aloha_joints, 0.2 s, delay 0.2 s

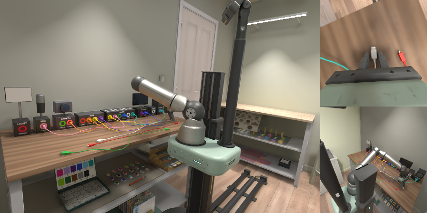R joints 69 71 -77 105 59 52 35, -290 -422 18, -40 13 -91, 30 95 0, 28. Torso joints 466. Base. Camera 783 491 364, -70 -70 -17, -71 70 6
[1.204, 1.231, -1.344, 1.834, 1.033, 0.900, 0.610, 0.25, 0.466, 0.000, 0.000, 0.000]

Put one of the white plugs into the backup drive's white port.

[1.204, 1.231, -1.344, 1.834, 1.033, 0.900, 0.610, 0.00, 0.466, 0.000, 0.000, 0.000]
